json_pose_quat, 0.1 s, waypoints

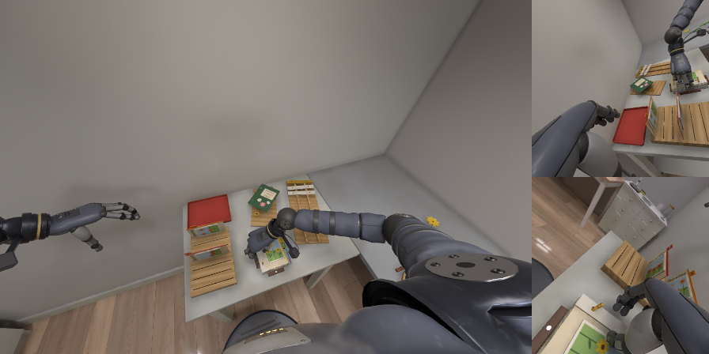R 376 -80 53, 5 1 -100, -2 100 1, 29, tips 15 25 125, 24 68 125, 7 69 125, -10 40 66, -22 39 59. L 484 314 281, 0 -24 -97, -51 84 -21, 96, tips 15 12 123, 21 -106 124, 4 -106 125, -13 -107 122, -28 -104 102. Base. Camera 126 -25 771, 64 -21 -74, -31 -95 0
{"right": {"position": [0.376, -0.080, 0.053], "rotation": [0.025, -0.009, 1.000, 0.003], "gripper": 0.029, "thumb": [0.015, 0.025, 0.125], "index": [0.024, 0.068, 0.125], "middle": [0.007, 0.069, 0.125], "ring": [-0.010, 0.040, 0.066], "little": [-0.022, 0.039, 0.059]}, "left": {"position": [0.484, 0.314, 0.281], "rotation": [0.032, 0.260, -0.958, 0.119], "gripper": 0.096, "thumb": [0.015, 0.012, 0.123], "index": [0.021, -0.106, 0.124], "middle": [0.004, -0.106, 0.125], "ring": [-0.013, -0.107, 0.122], "little": [-0.028, -0.104, 0.102]}, "base": [0.000, 0.000, 0.000]}

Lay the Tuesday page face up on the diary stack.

{"right": {"position": [0.380, -0.076, 0.086], "rotation": [0.022, -0.009, 1.000, 0.006], "gripper": 0.016, "thumb": [0.015, 0.032, 0.125], "index": [0.024, 0.061, 0.126], "middle": [0.007, 0.063, 0.125], "little": [-0.021, 0.039, 0.059]}, "left": {"rotation": [0.029, 0.265, -0.956, 0.118]}, "base": [0.000, 0.000, 0.001]}
